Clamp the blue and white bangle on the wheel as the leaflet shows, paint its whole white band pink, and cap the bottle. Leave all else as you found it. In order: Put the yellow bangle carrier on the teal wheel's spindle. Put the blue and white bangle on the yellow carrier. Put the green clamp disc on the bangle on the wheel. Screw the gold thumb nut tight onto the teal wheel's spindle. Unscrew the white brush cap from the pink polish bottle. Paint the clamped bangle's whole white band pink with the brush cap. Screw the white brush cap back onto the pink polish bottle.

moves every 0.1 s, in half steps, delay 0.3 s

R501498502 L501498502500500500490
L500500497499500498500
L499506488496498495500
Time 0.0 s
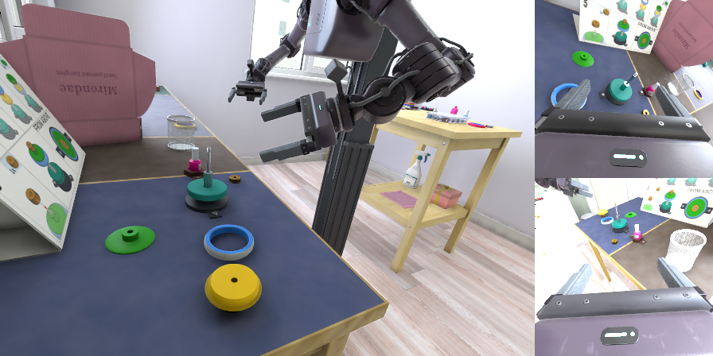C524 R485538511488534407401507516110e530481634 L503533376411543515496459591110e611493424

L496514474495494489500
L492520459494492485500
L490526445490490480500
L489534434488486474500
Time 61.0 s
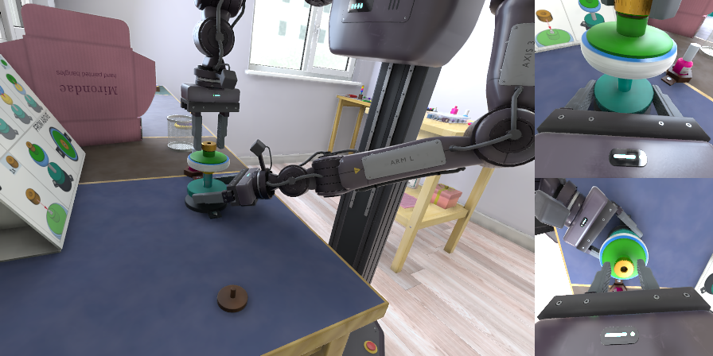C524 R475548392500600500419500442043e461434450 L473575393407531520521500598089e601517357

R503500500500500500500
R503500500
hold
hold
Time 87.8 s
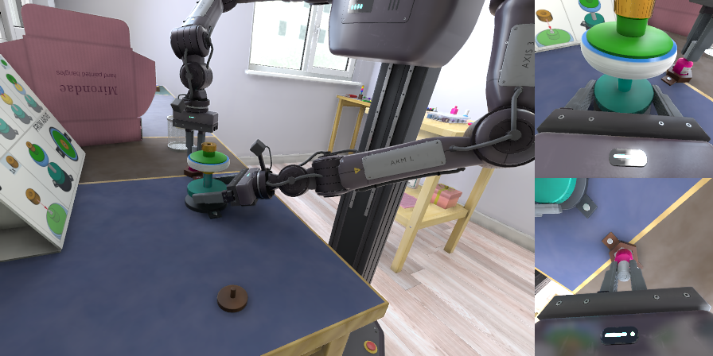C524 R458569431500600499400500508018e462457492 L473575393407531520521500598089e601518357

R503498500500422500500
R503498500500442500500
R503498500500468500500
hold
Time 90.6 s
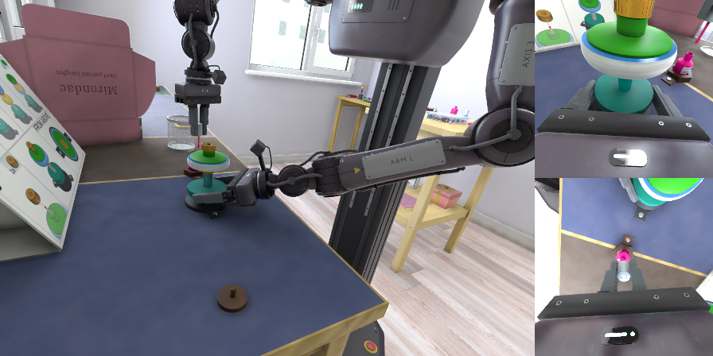C524 R463551426504600497435500424018e461448495 L473575393407531520521500598089e601517357

R542490439491500487500
R529492452493500490500
R512496469498500494500
R497498482500500497500
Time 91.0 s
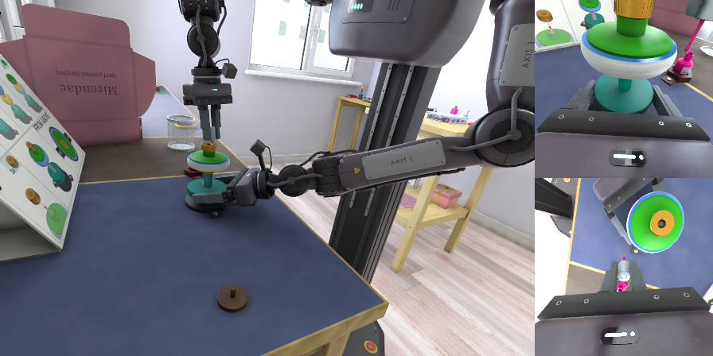C524 R474549411515598489435501424018e459448486 L473575393407531520521500598089e601518357

R492498493503500498500
R490498497503502498500
R489498495503500498500
R489498495504500499500
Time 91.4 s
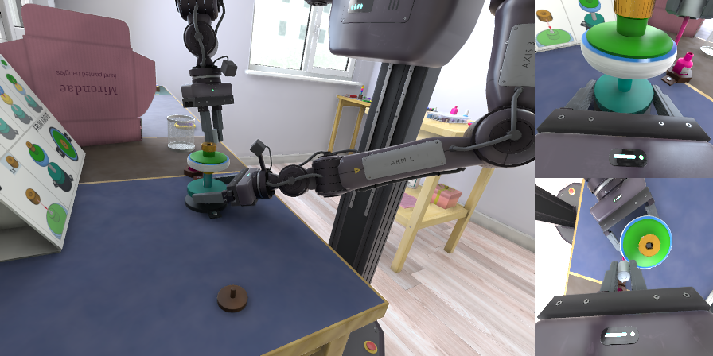C524 R476549405520597488435504424018e458449480 L473575393407531520521500598089e601518357

R489498495504500499500
R488498494503500500500
R488496494503500500500
R492496493504500499500
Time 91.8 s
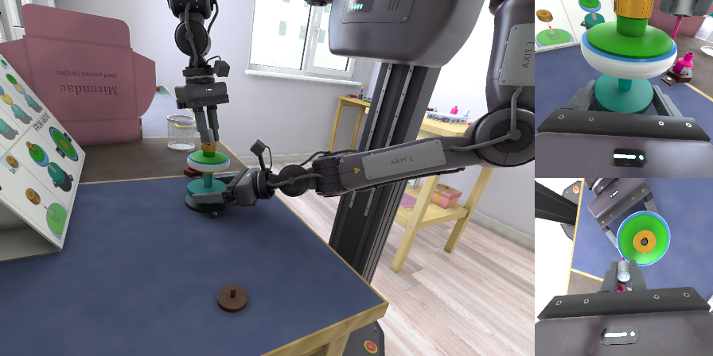C524 R473549404522597493435509424018e458449477 L473575393407531520521500598089e601517357

R492498493504500499500
R491498491503500500500
R491498491503500500500
R491498491503500500500
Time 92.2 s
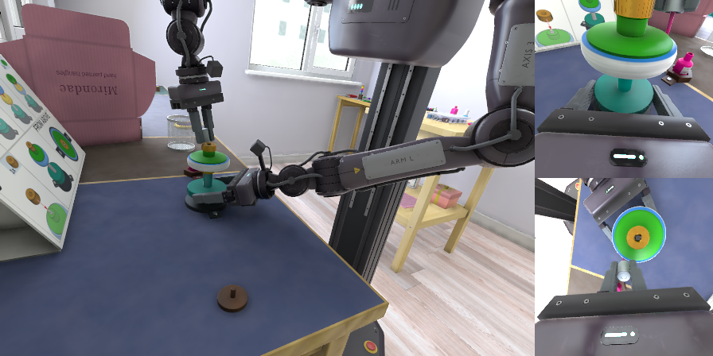C524 R471549404523597498436513425018e457449473 L473575393407531520521500598089e601518357

R493498490503500500500
R495496489503500500500
R495496489504498502500
R495498489504498502500
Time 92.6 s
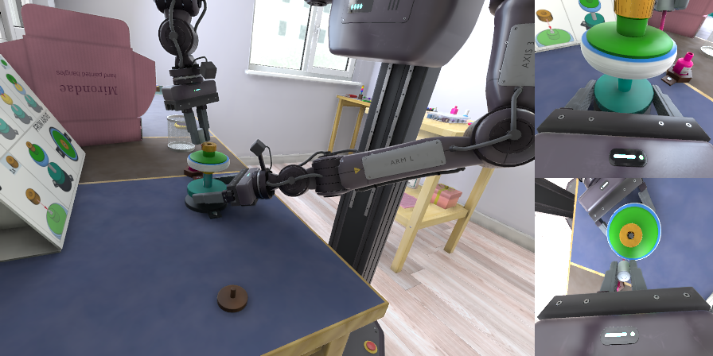C524 R468549403523597501436516425018e457448468 L473575393407531520521500598089e601518357

R496498488503500500500
R496498488503500500500
R496498488504498502500
R499498488504498502500
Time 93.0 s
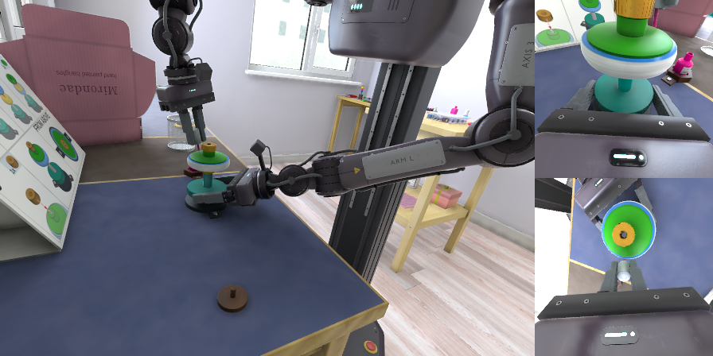C524 R466549401522597506436519425018e457448463 L473575393407531520521500598089e601518357

R499498488502500503500
R499498488501500502500
R500498490
R502498493500498500500
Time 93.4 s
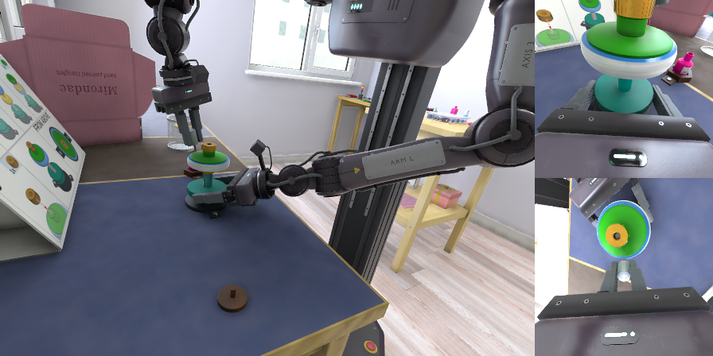C524 R465549399520597511437521426018e458448458 L473575393407531520521500598089e601518357

hold
hold
hold
R506496498494500502500
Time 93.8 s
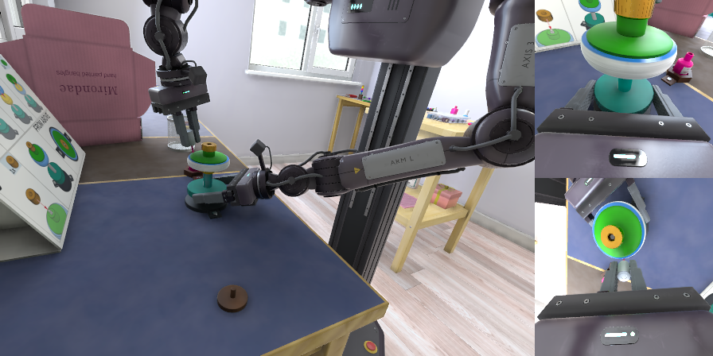C524 R464549398519597513437522426018e459448455 L473575393407531520521500598089e601518357

R506496501489500505500
R508496504481500511500
R511496509475500516500e492494567
R514496512471500518500e495494575
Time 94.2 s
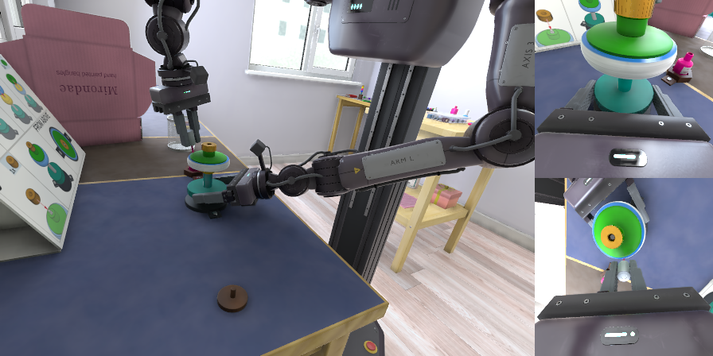C524 R464549398517598510436519425018e458447456 L473575393407531520521500598089e601518357

R517498513473500517500
R517498513476500518500
R518498511480500517500
R520500510488500514500
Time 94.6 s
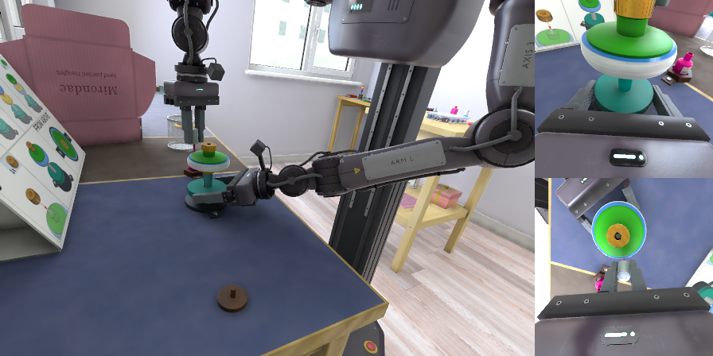C524 R465548400504600492435496424018e457446469 L473575393407531520521500598089e601518357

R519500509494502509500
R518498507498502507500
R516498505501500504500
R517500503502500503500
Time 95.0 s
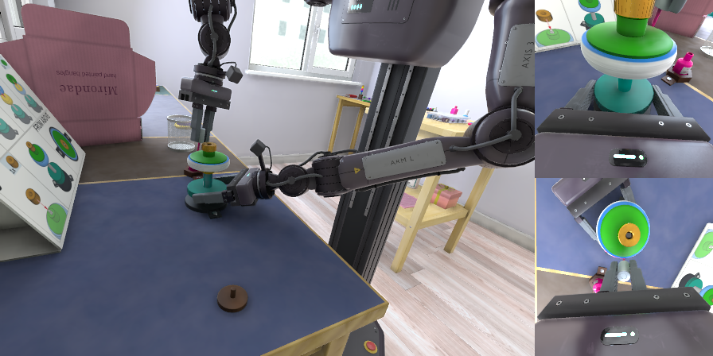C524 R468548402491598481437480425018e458447480 L473575393407531520521500598089e601518357

R517500503502500503500
R517498503502500503500
R517498503502500503500
R517498500502500503500
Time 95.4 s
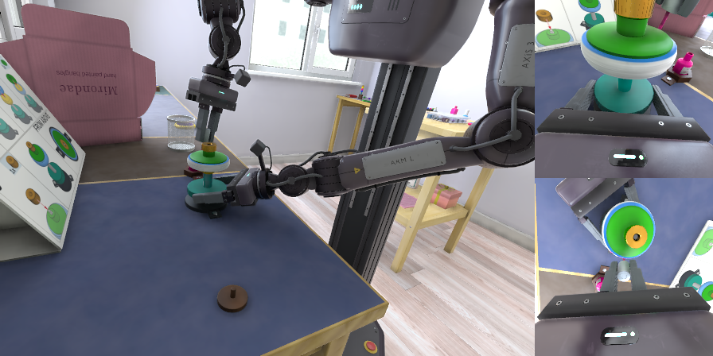C524 R470548404486597482437478426018e458447479 L473575393407531520522500598089e601518357

R517498500502500503500
R517498500502500503500
R519498499504502502500
R518498497504502502500
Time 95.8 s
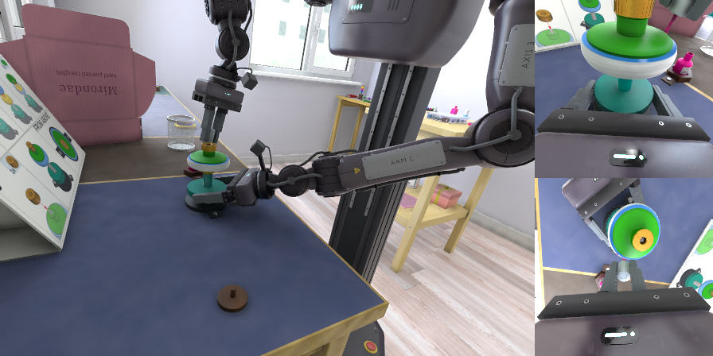C524 R473548404483597486437478426018e457447476 L473575393407531520522500598089e601518357

R516498498502500503500
R516496495502500503500
R516496495504500502500
R514498495504500502500
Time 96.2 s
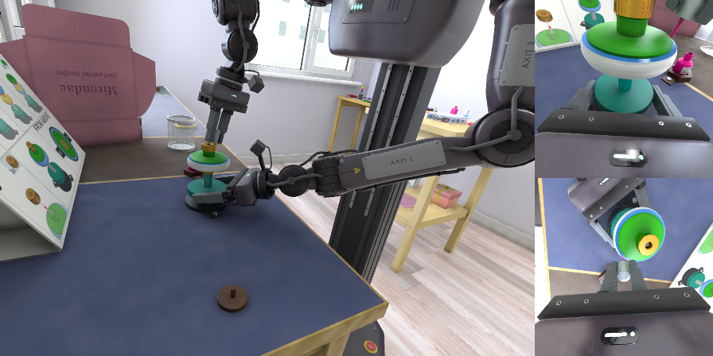C524 R475549405480598490436479426018e457448470 L473575393407531520522500598089e601518357

R514498495503500500500
R514498499503500500500
R512498506503500500500
R499500526505500496500
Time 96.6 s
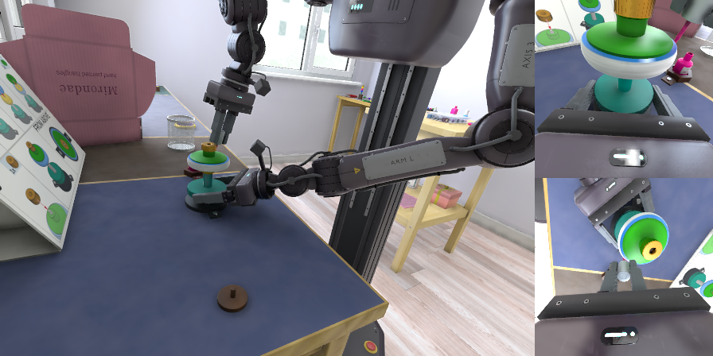C524 R478548404479597493436481425018e457448464 L473575393407531520522500598089e601518357

R481504546504500492500
R459506562503500488500
R441508575503500483500
R436510579503500480500e514492604
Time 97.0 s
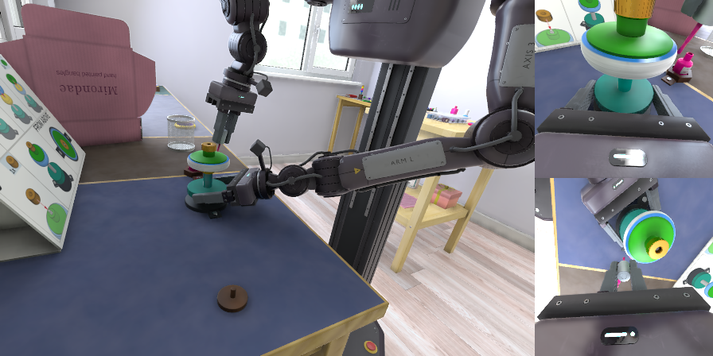C524 R478549408481598497436485425018e457448464 L473575393407531520522500598089e601518357

R438512575501498482500e518492586
R449516559502498486500
R466520542503500490500
R484518522
